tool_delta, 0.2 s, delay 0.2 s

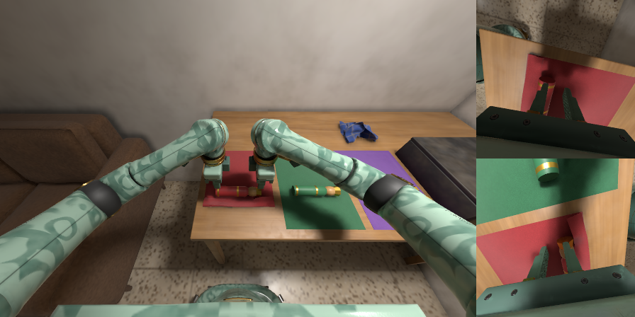R 77 470 293, 0 100 0, -1 0 -100, 30. L -71 469 294, -1 100 0, 1 0 100, 30. Base. Head 0 50. Camera 527, 0 77 64, 100 0 0

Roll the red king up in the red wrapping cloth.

R500527498500500500492 L500473498500500500492 B500500500 E499500
